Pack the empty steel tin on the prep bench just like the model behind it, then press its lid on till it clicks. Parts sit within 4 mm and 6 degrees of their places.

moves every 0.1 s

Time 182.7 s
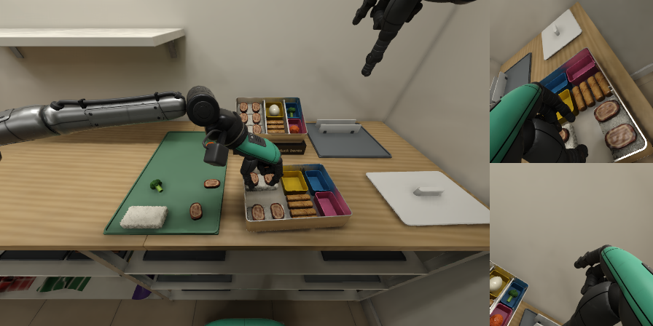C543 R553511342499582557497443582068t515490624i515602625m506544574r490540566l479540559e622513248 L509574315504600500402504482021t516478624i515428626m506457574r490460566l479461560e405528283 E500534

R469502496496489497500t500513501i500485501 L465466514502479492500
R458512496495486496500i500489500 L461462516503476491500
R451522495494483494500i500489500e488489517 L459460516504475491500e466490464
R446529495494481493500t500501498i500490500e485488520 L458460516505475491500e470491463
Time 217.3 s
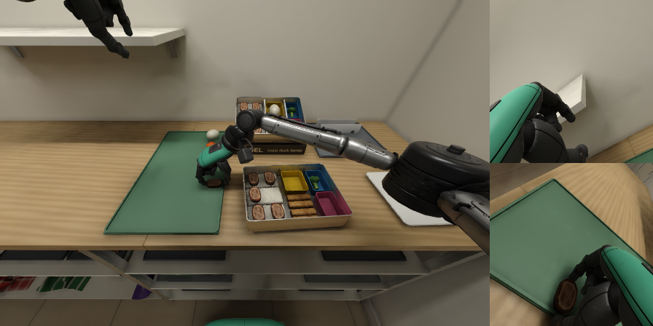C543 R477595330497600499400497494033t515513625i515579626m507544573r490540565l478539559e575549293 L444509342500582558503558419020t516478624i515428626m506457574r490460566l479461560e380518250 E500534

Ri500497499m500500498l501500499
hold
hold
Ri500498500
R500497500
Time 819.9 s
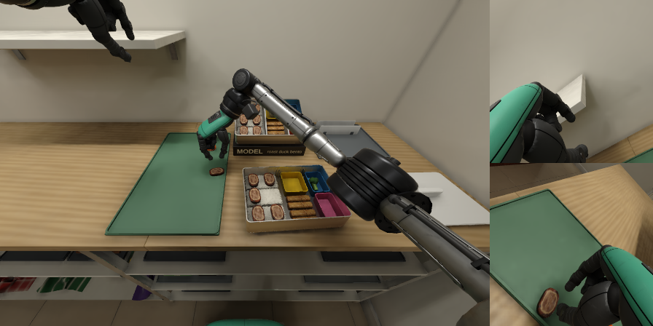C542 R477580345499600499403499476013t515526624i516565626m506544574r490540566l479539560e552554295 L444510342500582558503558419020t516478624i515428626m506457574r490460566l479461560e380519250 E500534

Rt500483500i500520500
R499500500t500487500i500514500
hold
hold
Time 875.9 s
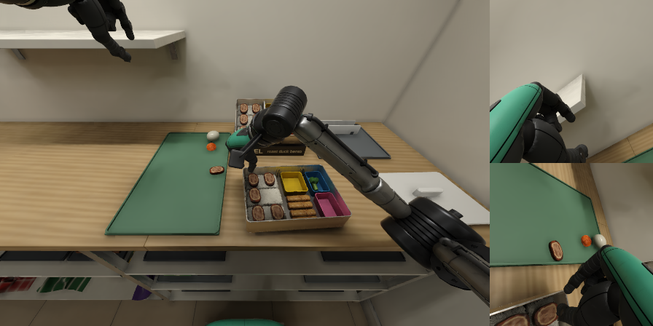C542 R501577329513598516426499568006t515529625i516556626m507543574r490540566l478539559e581572282 L444510342500582558503558418020t516478624i515428626m506457574r490460566l479461560e380519250 E500534

R525499483499529500500t500506500i500495500
R525500482500529499500t500506500i500495500
R525501483500528499500t500506500
R525502483500527499500t500506500e507497498
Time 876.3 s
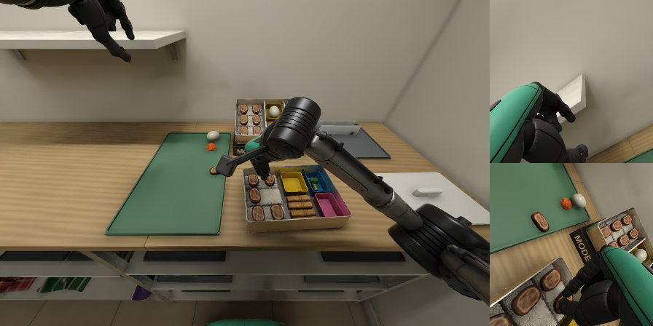C542 R512577322518598509459499591000t515536625i517550625m507543574r490540566l478539559e584574280 L444510342500582558503558419020t516478624i515428626m506457574r490460566l479461560e380519250 E500534

R522504485499524499500t500506500e510492500
R518506489499521499500t500506499e510489502
R512508493499516499500t500504499i500499500e507491502
R507508496500512500500m500500499r500500499e506491503
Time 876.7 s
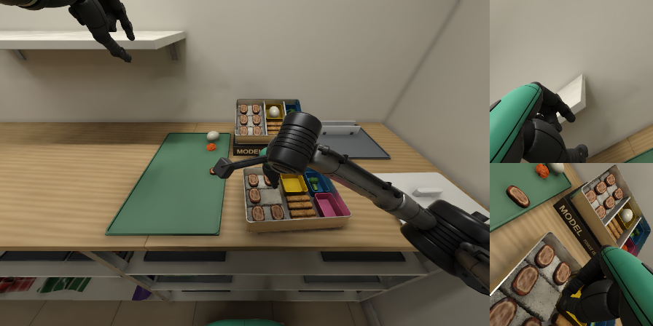C542 R519580317520598503485500599000t515539625i517551626m507543574r490540566l478539559e588571280 L444510343500582558503558419020t516478624i515428626m506457574r490460566l479461560e380519250 E500534

R503505498500507500500i500497499l501500499e504493503
Rm500500498r500501498
Rl500500498
Rm500500498
Rr500500499l500500499
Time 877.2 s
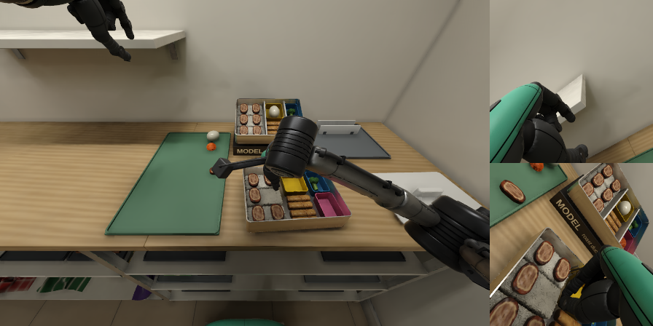C542 R519581317520598502489500599000t515539625i517551625m507543571r490541564l478539557e589569280 L444510342500582558503558419020t516478624i515428626m506457574r490460566l479461560e380518250 E500534

hold
R498497501500497500500t500500499i500501500
R496493503500492501500t500488501i499514502m500500501r500500501l500500501e506488502
R491490506500487502500t500475501i498525502m500500503r500500502l500500502e511479504
R486491509499483502500t500472500i499531500e511476505
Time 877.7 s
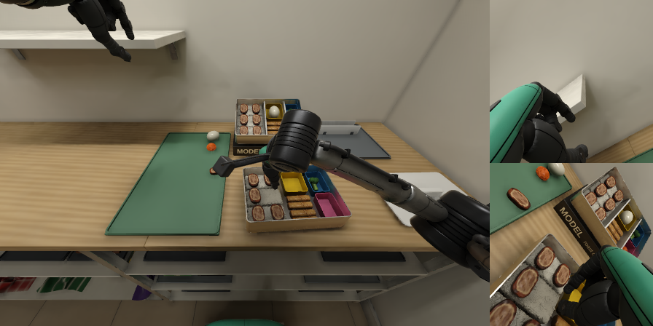C542 R517579318519598504479500598010t515528626i516563627m507543572r490541565l479539558e591564281 L444510342500581558503558419020t516478624i515428626m506457574r490460566l479461560e380519250 E500534

R481494512498480503500i499523498e506485504
R477495516498476504500
R475497518498474504500
R474499518499473504500
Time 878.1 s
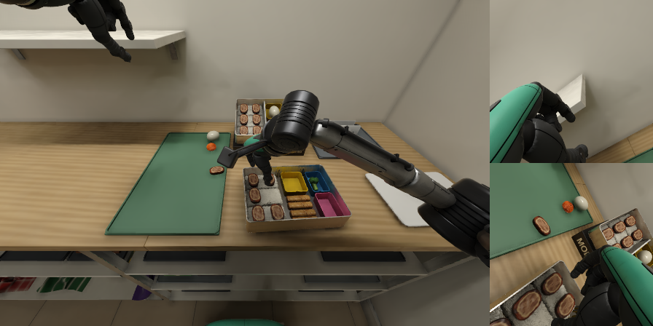C542 R508577324513599507449501586040t515509625i515585625m507543574r490541566l479539559e591560283 L444510342500582558503558419020t516478624i515428626m506457574r490460566l479461560e380519250 E500534

R474500518498473504500
R474500518498473504500
R473499519497473504500
R473500519497473503500
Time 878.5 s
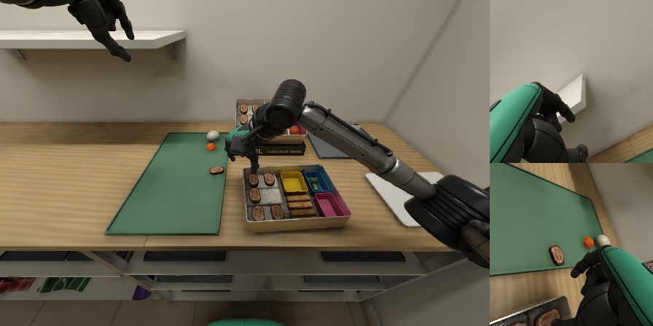C542 R497576332506600507421500561041t515508625i515585625m507543574r490541566l479539559e586560286 L444510342499582558503558419020t516478624i515428626m506457574r490460566l479461560e380519250 E500534

R473500518497473503500
R473500518497474503500
R473500518497474502500
R474501518497474501500
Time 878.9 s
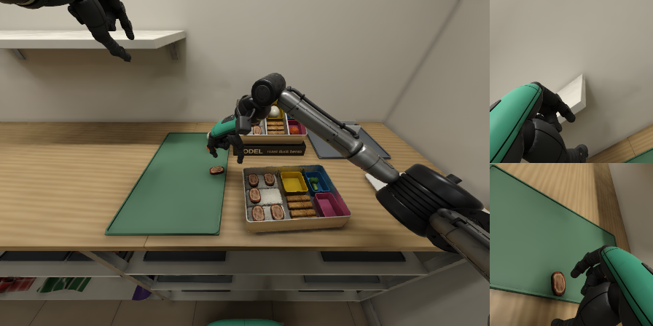C542 R486577339501600503404500528041t515508625i515585625m507543574r490541566l479539559e574558291 L444510342499582558503558419020t516478624i515428626m506457574r490460566l479461560e380519250 E500534

R477503516497476501500
R480506514497480501500
R486508510498484501500
R491508506499487500500
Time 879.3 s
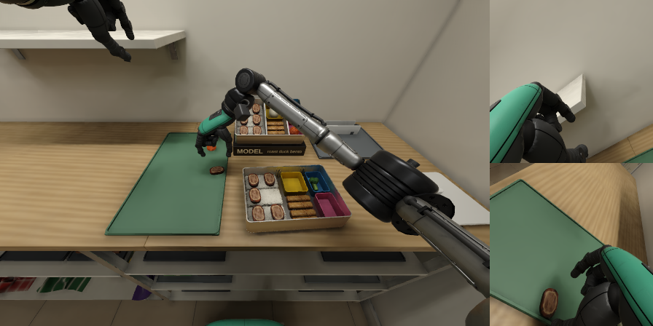C542 R477579345500600499400500498041t515508625i515585625m507543574r490541566l479539559e559554294 L444510342499582558503558419020t516478624i515428626m506457574r490460566l479461560e380518250 E500534

R496506503500492500500
R499503501
hold
R501500500500500500500
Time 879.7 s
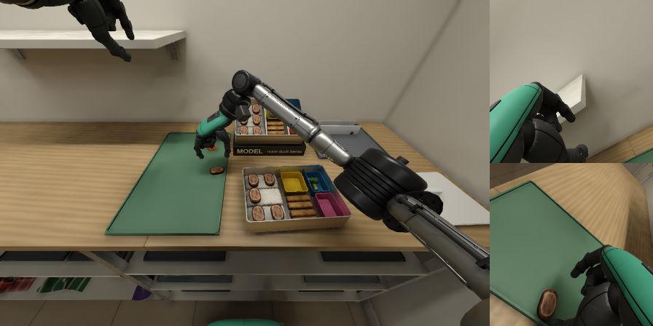C542 R476581346500600499400500491041t515508625i515585625m507543574r490541566l479539559e556554295 L444510342500582558503558419020t516478624i515428626m506457574r490460566l479461560e380519250 E500534

hold
hold
R501501500500498501500
R502504500500496501500
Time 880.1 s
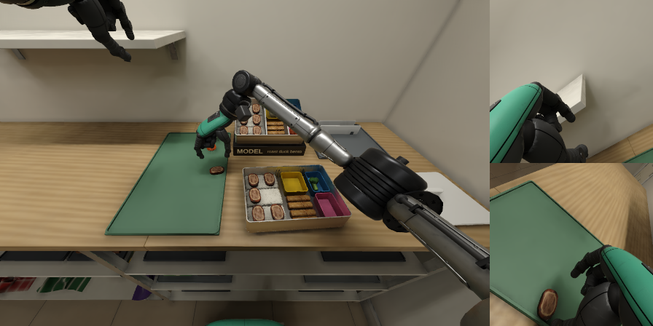C542 R476581346499600499401499490041t515508625i515585625m507543574r490541566l479539559e556554295 L444510342500582558503558419020t516478624i515428626m506457574r490460566l479461560e380519250 E500534

R502507500500494501500
R502509500500494502500
R502515500500496501500
R501521500
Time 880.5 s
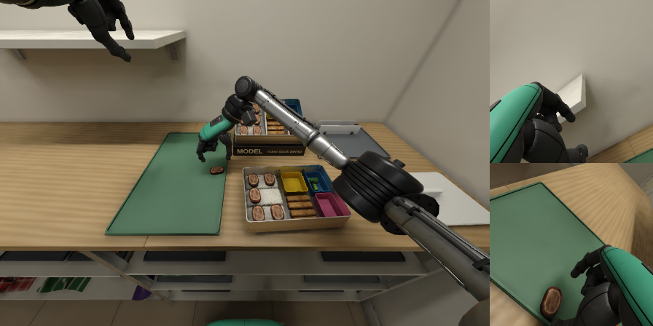C542 R477585346497600499402497482041t515508625i515585625m507543574r490541566l479539559e555556294 L444510342500582558503558419020t516478624i515428626m506457574r490460566l479461560e380519250 E500534

R500524500
R500523500
R500518500
R500512500
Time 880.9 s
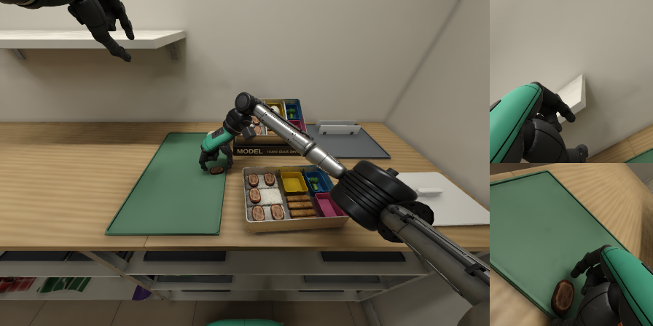C542 R477594346498600499402498482041t515508625i515585625m507543574r490541566l479539559e555559293 L444510342500582558503558419020t516478624i515428626m506457574r490460566l479461560e380519250 E500534

R500506500
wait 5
R500500500t500503500i500497500
Rt500505500i500494500
hold
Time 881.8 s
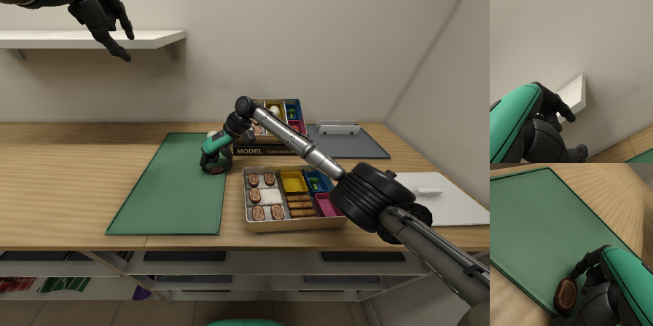C542 R477596346498600499402497482038t515511625i515584625m507543574r490541566l479539559e555560293 L444510342500582558503558419020t516478624i515428626m506457574r490460566l479461560e380519250 E500534

Rt500504500i500495500
Rt500498500i500495500
Ri500495500
Ri500495500
Ri500495500
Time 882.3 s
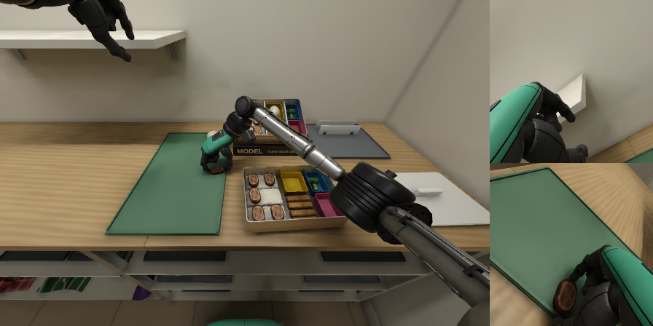C542 R477596346498600499402497482036t515510625i514578625m507543574r490541566l479539559e555560293 L444510342500582558503558419020t516478624i515428626m506457574r490460566l479461560e380519250 E500534

Rt501502500i501498500
R501501500m500500499r500500499l500500499
Rt500503500i501498500m500500498
Rr500500498
Rm500500498l501500499
Ri500497500
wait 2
R500495499
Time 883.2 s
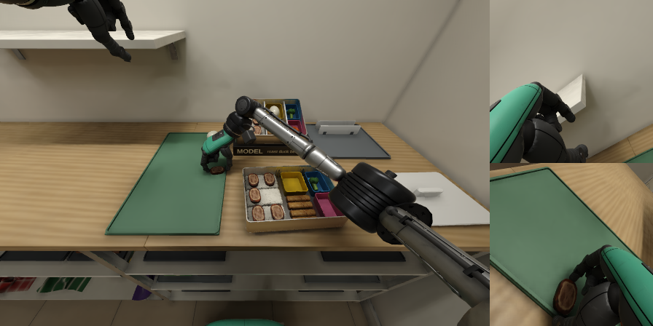C542 R477596346497600499402497482034t515512625i514578625m507543571r490541564l479539558e555560293 L444510342500582558503558419020t516478624i515428626m506457574r490460566l479461560e380519250 E500534

R500488500t500502500e502492503
R500479500500500499500i501497500e501487504
R501474500t500502500i501497500
R500476499500500499500t500502500i500497500
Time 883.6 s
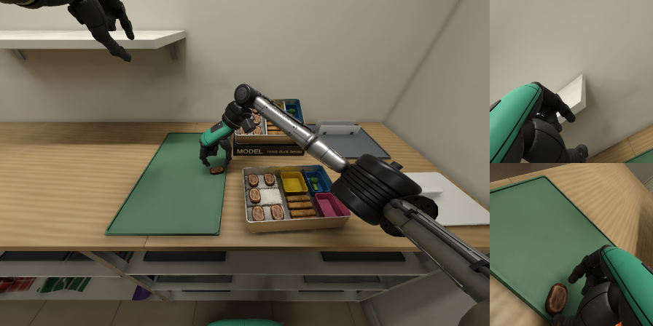C542 R477587346499600499402498482030t515514625i515574625m507543571r490541564l479539558e555556294 L444510342500582558503558419020t516478624i515428626m506457574r490460566l479461560e380519250 E500534

R500487500t500502500
Rt500503500i500497500m500500503r500500502l500500502
Rt500505500i500495500
Rt500505500i500495500
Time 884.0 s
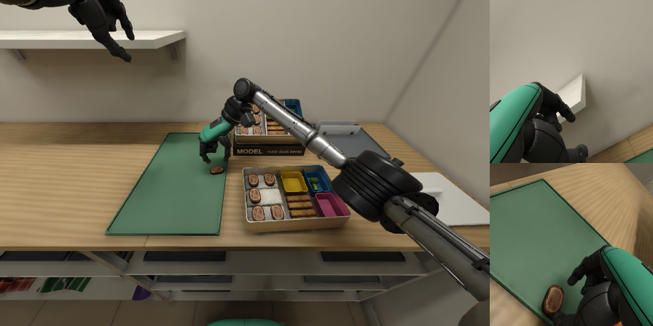C542 R477586346499600499402499482024t515518625i515570626m507543574r490541565l479539559e555555294 L444510342500582558503558418020t516478624i515428626m506457574r490460566l479461560e380519250 E500534

Rt500505500i500495500
Rt500505500i500495500
Rt500505500i500495500
Rt500505500i500494500
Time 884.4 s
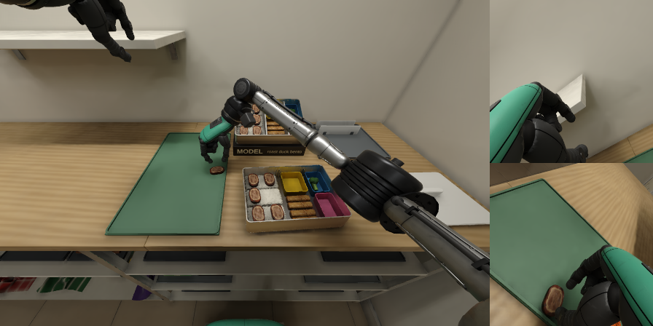C542 R477585346499600499402499482015t515524625i515564626m507543574r490541566l479539560e555555294 L444510342500582558503558419020t516478624i515428626m506457574r490460566l479461560e380519250 E500534

R500498500t499506500i500494500
R500494500t500506500i501494500
R500490500t500506500i501494500
R500487499t500506500i501494500
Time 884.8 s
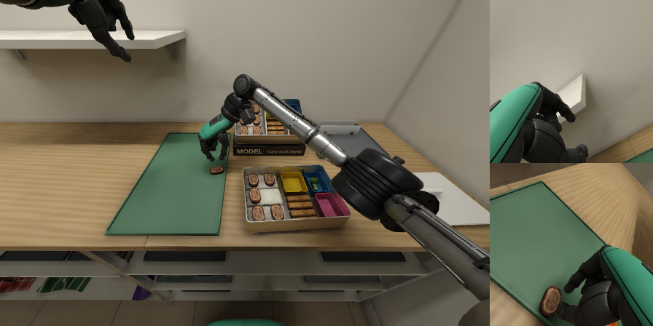C542 R477583346499600499402499482005t515531625i516557626m507543574r490541566l479539560e555554295 L444510342500582558503558419020t516478624i515428626m506457574r490460566l479461560e380519250 E500534

R499488499500499500500t500497500i499509500
R497493500500496500500t500490500i499516500
R497498501500494500500t500484500i499521500
R498500500t500482500i500520500
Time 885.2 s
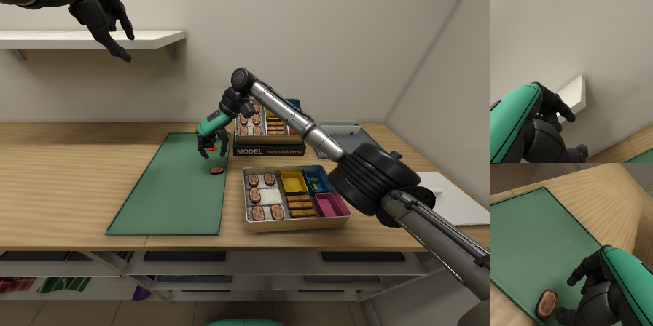C542 R476581346499600499403499477023t515520625i515574626m507543574r490541566l479539560e552551295 L444510342500582558503558419020t516478624i515428626m506457574r490460566l479461560e380519250 E500534

Rt500485499i500515499
hold
hold
hold
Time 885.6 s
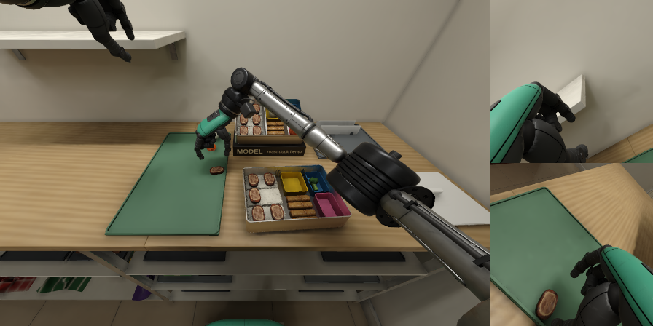C542 R476581346499600499403499477041t515508624i515586625m507543574r490541566l479539560e552551295 L444510342500582558503558419020t516478624i515428626m506457574r490460566l479461560e380519250 E500534

hold
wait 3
R502506501500501501500
R504513501
R504519500500501501500
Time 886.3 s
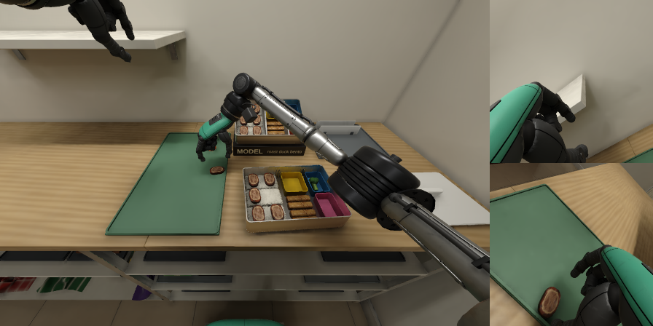C542 R477584347498600499403498478041t515508624i515586625m507543574r490541566l479539560e553553295 L444510342500582558503558419020t516478624i515428626m506457574r490460566l479461560e380519250 E500534

R502522500
R500524500
R500524500
R500519500
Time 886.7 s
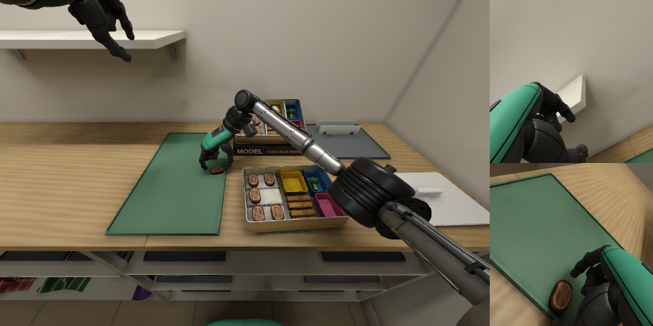C542 R477594347498600499402498478041t515508624i515586625m507543574r490541566l479539560e554558293 L444510342500582558503558419020t516478624i515428626m506457574r490460566l479461560e380519250 E500534

R500513500
R500506500
hold
hold
Rt500507500i500494500
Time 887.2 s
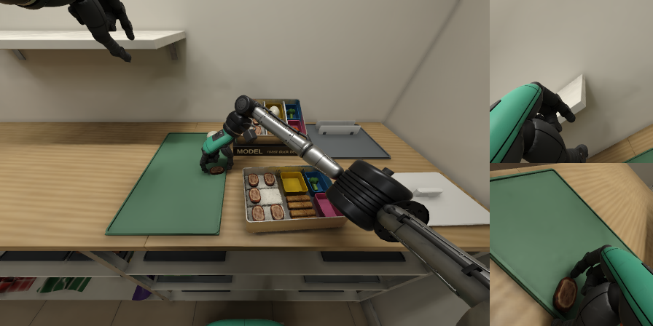C542 R477596347498600499402497478041t515508624i515586625m507543574r490541566l479539560e553559293 L444510342500582558503558419020t516478624i515428626m506457574r490460566l479461560e380519250 E500534

hold
hold
Rt500499500i500494500
hold
Ri500495500
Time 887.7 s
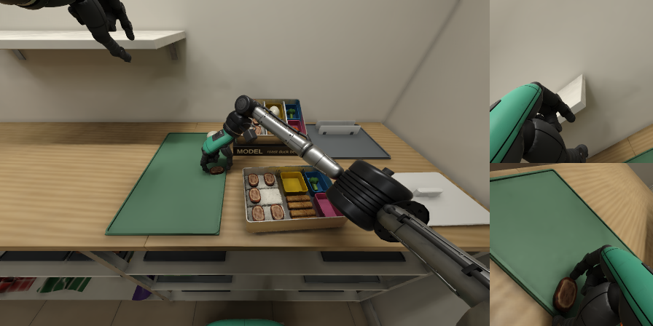C542 R477596347498600499402497478036t515511624i515581625m507543574r490541566l479539560e553559293 L444510342500582558503558419020t516478624i515428626m506457574r490460566l479461560e380519250 E500534

Ri500495500
Ri500495500
hold
Ri500495500
hold
